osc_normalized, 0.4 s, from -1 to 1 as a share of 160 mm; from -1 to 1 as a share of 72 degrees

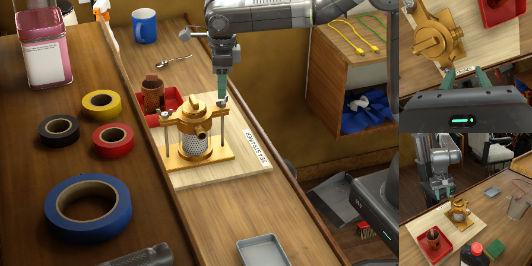R 474 -283 1070, 1 0 -100, -37 -93 0, 48. Base. Camera 1020 999 1959, -28 -75 -59, -93 37 -3

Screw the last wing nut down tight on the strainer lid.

[-0.016, 0.199, 0.000, 0.000, 0.000, 0.000, 0.12, 0.000, 0.000, 0.000]
